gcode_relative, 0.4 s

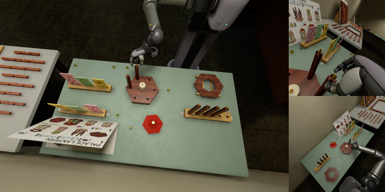R 424 -489 205, 37 -1 -93, 3 -100 2, 19, tips 13 18 104, 12 61 105, 6 37 54, -8 36 48. Base. Camera 865 -401 865, -36 -3 -93, -11 99 1

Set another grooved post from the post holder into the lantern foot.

G91 G1 X20.2 Y51.6 Z21.3 A0.1 B-0.1 C12.5 S26.1
M100 (thumb) -1.0 -0.1 0.0
M100 (middle) 0.0 0.2 5.7
M100 (ring) 0.1 -1.0 4.0
